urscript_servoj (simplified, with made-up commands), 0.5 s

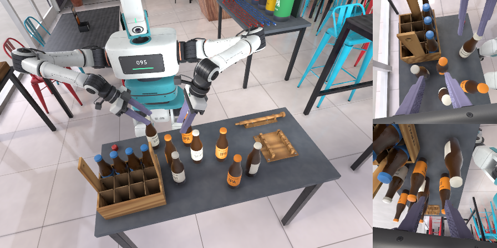R joints 121 39 -113 122 -55 38 -23, 357 23 275, -1 64 -77, -100 0 2, 48. L joints 129 56 -115 106 -54 71 -33, 449 180 311, 9 -41 -91, -98 -22 0, 48. Torso joints 352. Base. Camera 1031 239 936, -68 -5 -73, 1 100 -7
right: servoj([2.1155, 0.6821, -1.9730, 2.1326, -0.9528, 0.6635, -0.3986])
right: rq_move(160)
left: servoj([2.2490, 0.9699, -2.0126, 1.8457, -0.9474, 1.2422, -0.5845])
left: rq_move(159)
set_torso([0.352])
set_base([0.000, 0.000, 0.0000])

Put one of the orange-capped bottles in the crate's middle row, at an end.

right: servoj([2.0631, 0.3334, -1.9215, 2.0239, -0.9673, 0.4922, -0.3224])
left: servoj([2.3191, 1.3342, -2.0811, 1.9219, -1.0860, 1.3793, -0.6366])
set_torso([0.351])
set_base([0.000, 0.000, -0.0003])
